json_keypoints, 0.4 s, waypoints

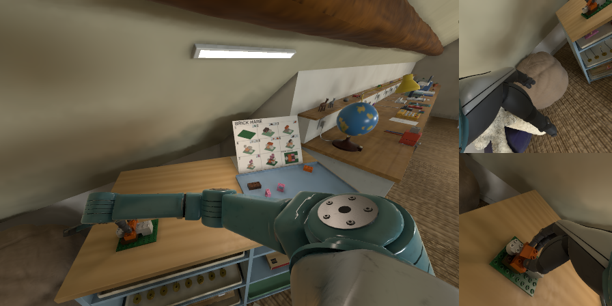R 654 -172 66, 0 -1 -100, 80 -60 1, 29, tips 16 24 124, 24 68 125, 6 68 126. L 431 419 193, 0 0 -100, -96 29 0, 96, tips 15 12 123, 21 -106 124, 4 -106 125. Base. Head -55 30. Camera 161 -74 567, 49 -71 -51, -82 -57 0
{"right": {"points": [653.6, -170.5, 186.1, 634.3, -157.4, 65.8, 673.7, -186.9, 66.4], "thumb": [15.7, 23.6, 124.3], "index": [23.8, 68.2, 125.2], "middle": [6.3, 67.5, 125.6]}, "left": {"points": [430.7, 419.5, 313.1, 375.3, 436.1, 193.1, 486.3, 402.3, 193.2], "thumb": [15.2, 12.0, 123.1], "index": [21.2, -105.7, 124.2], "middle": [4.1, -106.2, 125.3]}, "base": [0.0, 0.0, 0.000], "head": [-0.968, 0.531]}

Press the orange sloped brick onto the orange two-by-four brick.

{"right": {"points": [653.4, -170.5, 214.7, 627.3, -152.4, 94.3, 680.2, -191.9, 95.0], "thumb": [15.7, 15.3, 124.3], "index": [23.7, 77.2, 125.2], "middle": [6.3, 77.5, 125.8]}, "left": {"points": [430.8, 419.5, 313.0, 375.4, 436.1, 192.9, 486.3, 402.3, 193.1]}, "base": [0.0, -0.1, 0.000]}
